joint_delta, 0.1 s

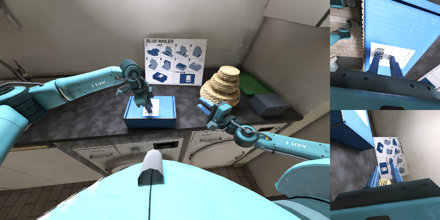R joints 22 74 -58 131 -49 -33 23, 459 -207 131, 91 41 -8, 10 -2 99, 31. L joints 81 25 -84 91 -97 79 -30, 492 33 90, 7 -22 -97, 99 -8 9, 27. Torso joints 482. Base. Head -5 47. Camera 108 -7 479, 68 -6 -73, -9 -100 0

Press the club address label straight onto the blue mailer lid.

R499500500501499497500500 L521503517493536531489501 B500500500
